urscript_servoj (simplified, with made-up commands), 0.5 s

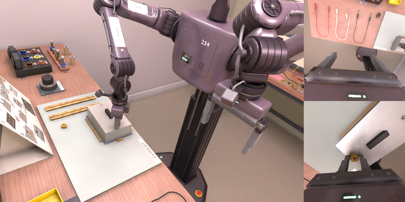R joints 109 25 -131 111 -53 4 -145, 414 -116 93, 0 0 -100, -68 -73 0, 33. L joints -11 141 23 102 -81 50 123, 432 342 428, 0 0 -100, 0 -100 0, 110. Torso joints 789. Base. Camera 870 486 789, -59 -55 -59, -74 65 14
right: servoj([1.8966, 0.4347, -2.2913, 1.9451, -0.9331, 0.0750, -2.5355])
right: rq_move(179)
left: servoj([-0.1939, 2.4686, 0.4060, 1.7848, -1.4130, 0.8691, 2.1435])
left: rq_move(0)
set_torso([0.789])
set_base([0.000, 0.000, 0.0000])

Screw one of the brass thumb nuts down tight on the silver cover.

right: servoj([1.8930, 0.4345, -2.2891, 1.9403, -0.9366, 0.0772, -2.5320])
right: rq_move(255)
left: servoj([-0.1960, 2.4699, 0.4062, 1.7828, -1.4123, 0.8695, 2.1431])
set_base([0.000, 0.000, 0.0003])
